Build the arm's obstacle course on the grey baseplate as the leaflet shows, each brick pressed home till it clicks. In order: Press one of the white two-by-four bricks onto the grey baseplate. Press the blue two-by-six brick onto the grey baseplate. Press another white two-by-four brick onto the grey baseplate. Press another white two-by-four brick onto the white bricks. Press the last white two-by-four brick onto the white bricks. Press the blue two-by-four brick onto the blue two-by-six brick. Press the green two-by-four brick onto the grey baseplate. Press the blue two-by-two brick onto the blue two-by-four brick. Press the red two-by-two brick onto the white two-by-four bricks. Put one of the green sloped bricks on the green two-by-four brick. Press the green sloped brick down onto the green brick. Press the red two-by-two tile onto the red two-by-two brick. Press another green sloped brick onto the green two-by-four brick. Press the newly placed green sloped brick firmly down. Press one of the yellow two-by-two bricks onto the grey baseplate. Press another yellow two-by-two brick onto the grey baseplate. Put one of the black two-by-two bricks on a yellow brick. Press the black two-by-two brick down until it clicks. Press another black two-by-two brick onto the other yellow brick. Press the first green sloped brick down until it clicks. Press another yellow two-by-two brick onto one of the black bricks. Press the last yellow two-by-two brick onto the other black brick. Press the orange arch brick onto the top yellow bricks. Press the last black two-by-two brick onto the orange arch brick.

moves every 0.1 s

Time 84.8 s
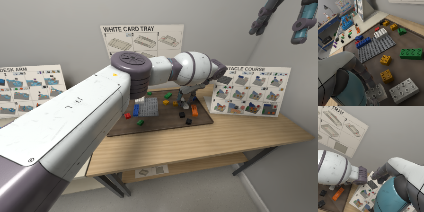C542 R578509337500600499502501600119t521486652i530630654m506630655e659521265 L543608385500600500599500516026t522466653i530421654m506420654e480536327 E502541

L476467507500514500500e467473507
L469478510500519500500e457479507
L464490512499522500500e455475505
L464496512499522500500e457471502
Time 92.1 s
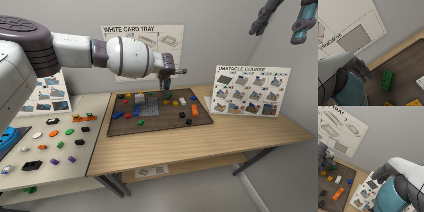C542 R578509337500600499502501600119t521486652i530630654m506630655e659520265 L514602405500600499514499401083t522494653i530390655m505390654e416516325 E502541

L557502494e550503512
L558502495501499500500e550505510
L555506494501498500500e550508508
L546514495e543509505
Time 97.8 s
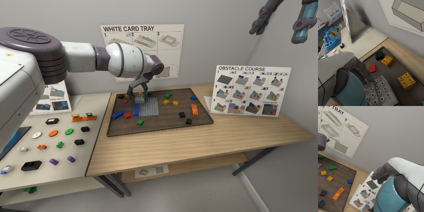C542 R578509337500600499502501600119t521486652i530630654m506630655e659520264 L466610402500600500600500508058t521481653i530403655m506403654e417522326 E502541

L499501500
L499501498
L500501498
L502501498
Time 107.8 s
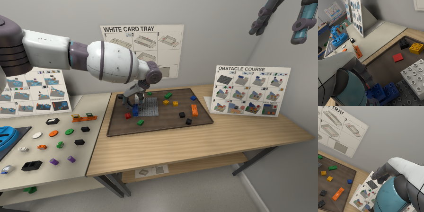C542 R578509337500600499502501600119t521486652i530630654m506630655e659520264 L464609374500600500600500505026t521466653i529420654m506420654e402513319 E502541

L499506499
L500505499
L500503499
hold
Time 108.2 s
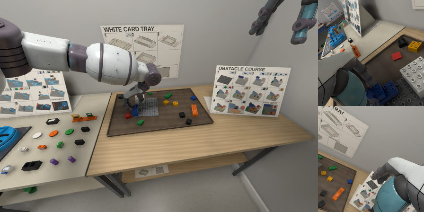C542 R578509337500600499502501600119t521486652i530630654m506630655e659520264 L464610374501600501600499503026t521466653i529420654m506420654e402514319 E502541

L501502499
L502502500
L501502502
hold
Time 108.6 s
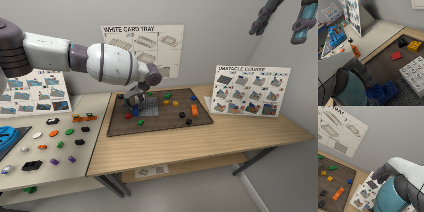C542 R578509337500600499502501600119t521486652i530630654m506630655e659521265 L464610374501600501600499503026t521466653i529420654m506420654e402514320 E502541

L498501502
L498502501
L498502499
L499505498
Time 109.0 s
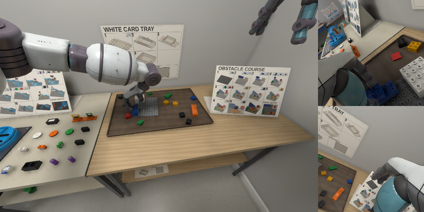C542 R578509337500600499502501600119t521486652i530630654m506630655e659521264 L463611374501600501600499503026t521466653i529420654m506420654e402514320 E502541

L500510499
L500514500
L500517500
L500518499
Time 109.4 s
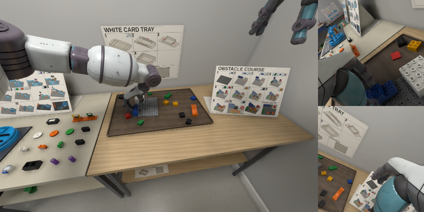C542 R578509337500600499502501600119t521486652i530630654m506630655e659521265 L464612375501600501600499503025t521466653i529420654m506420654e402515321 E502541

L500516500
L500512500e502501501
L500505500
L500501500
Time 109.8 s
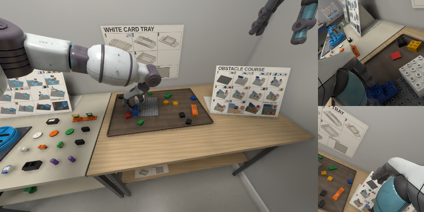C542 R578509337500600499502501600119t521486652i530630654m506630655e659521265 L464612375501600501600499503025t521466653i529420654m506420654e402514320 E502541

hold
hold
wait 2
L500501499t501487497i500508498m500505499
Lt501500500i500501500m500501500
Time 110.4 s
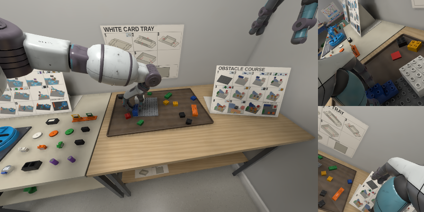C542 R578509337500600499502501600119t521486652i530630654m506630655e659520264 L464611374501600501600499503027t521467653i529419654m506419655e402514320 E502541

L500501500t500501500i500499500m500499500
hold
L501501500t500500499i500499500m500499500
Li500499500m500499500
L500499500t500504500i500495500m500494500
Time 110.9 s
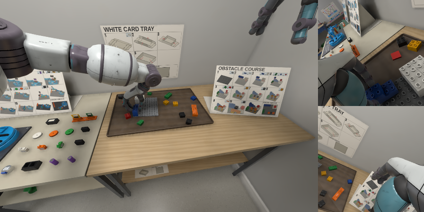C542 R578509337500600499502501600119t521486652i530630654m506630655e659520264 L464612374501600501600499503030t522468652i529417654m506418655e402514320 E502541

L500496500t500509501i500490500m500489500
L501490501t500510501i500489500m500489500
L505484504500501500500t500506500i500493500
L515482512500505500500i500498500
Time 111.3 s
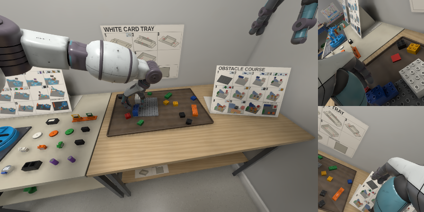C542 R578509337500600499502501600119t521486652i530630654m506630655e660520264 L465607376501600500600499501052t521478653i529406654m506406655e402513319 E502541

L526485521500509500500t500501500e524490507
L535491528500512500500
L540495532500513501500
L541499533500514500500
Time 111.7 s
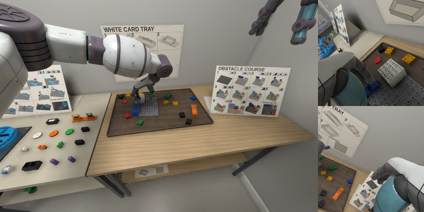C542 R578509337500600499502501600119t521486652i530630654m506630655e659521264 L480603388500600499599500484052t521479653i529406654m506405655e415511324 E502541

L540500533501514500500e538503510
L540500532501514500500e539504509
L541500532502514500500e539506508
L541501533502514499500e537506506
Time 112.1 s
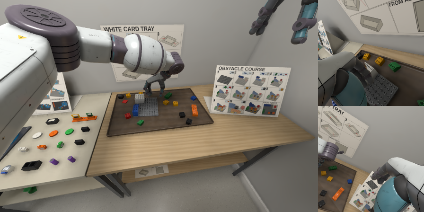C542 R578509337500600499502501600119t521486652i530630654m506630655e659520265 L495603400500600499594500467052t521479653i529406654m506405655e432513328 E502541

L541500534501514499500
L540502533501514500500
L539505531502513500500
L534511527502512499500e535515503
